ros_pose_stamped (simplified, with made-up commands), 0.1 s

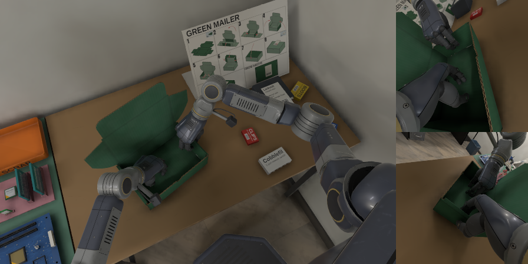R 512 -123 47, 3 -4 -100, -8 100 -4, 5, tips 16 37 121, 22 57 123, 6 56 121, -10 43 55, -22 41 52. L 502 41 18, 1 0 -100, -34 94 0, 30, tips 13 -24 124, 24 -69 126, 6 -70 125, -10 -40 66, -21 -39 60. Base. Camera 186 113 883, 37 -30 -88, -63 -77 -1
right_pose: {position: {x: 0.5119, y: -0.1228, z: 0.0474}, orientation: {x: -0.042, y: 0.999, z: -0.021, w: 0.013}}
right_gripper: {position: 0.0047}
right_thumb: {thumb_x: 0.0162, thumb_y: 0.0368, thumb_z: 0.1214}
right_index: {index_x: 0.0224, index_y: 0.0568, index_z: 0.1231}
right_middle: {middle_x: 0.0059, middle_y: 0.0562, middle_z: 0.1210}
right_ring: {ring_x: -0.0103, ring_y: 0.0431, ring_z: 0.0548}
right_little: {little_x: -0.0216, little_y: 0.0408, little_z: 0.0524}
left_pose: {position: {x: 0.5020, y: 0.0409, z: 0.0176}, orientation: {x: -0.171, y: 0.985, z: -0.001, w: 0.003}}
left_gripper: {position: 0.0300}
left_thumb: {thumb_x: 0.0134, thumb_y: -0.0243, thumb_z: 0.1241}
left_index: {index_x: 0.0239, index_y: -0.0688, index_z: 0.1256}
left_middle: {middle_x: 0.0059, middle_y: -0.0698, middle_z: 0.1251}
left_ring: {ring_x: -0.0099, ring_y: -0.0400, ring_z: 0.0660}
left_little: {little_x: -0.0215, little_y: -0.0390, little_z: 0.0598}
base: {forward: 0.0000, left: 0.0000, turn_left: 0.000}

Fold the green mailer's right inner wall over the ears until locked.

right_pose: {position: {x: 0.5106, y: -0.1214, z: 0.0271}, orientation: {x: -0.041, y: 0.998, z: -0.042, w: 0.002}}
right_gripper: {position: 0.0005}
right_thumb: {thumb_x: 0.0203, thumb_y: 0.0667, thumb_z: 0.1059}
right_index: {index_x: 0.0210, index_y: 0.0451, index_z: 0.1183}
right_middle: {middle_x: 0.0052, middle_y: 0.0494, middle_z: 0.1176}
right_ring: {ring_x: -0.0103, ring_y: 0.0423, ring_z: 0.0571}
right_little: {little_x: -0.0214, little_y: 0.0418, little_z: 0.0515}
left_pose: {position: {x: 0.5024, y: 0.0428, z: 0.0099}, orientation: {x: -0.168, y: 0.986, z: 0.006, w: 0.001}}
left_gripper: {position: 0.0324}
left_thumb: {thumb_x: 0.0134, thumb_y: -0.0233, thumb_z: 0.1246}
left_index: {index_x: 0.0239, index_y: -0.0718, index_z: 0.1256}
left_middle: {middle_x: 0.0059, middle_y: -0.0697, middle_z: 0.1251}
left_ring: {ring_x: -0.0099, ring_y: -0.0400, ring_z: 0.0666}
left_little: {little_x: -0.0212, little_y: -0.0390, little_z: 0.0599}
base: {forward: -0.0001, left: 0.0001, turn_left: 0.000}
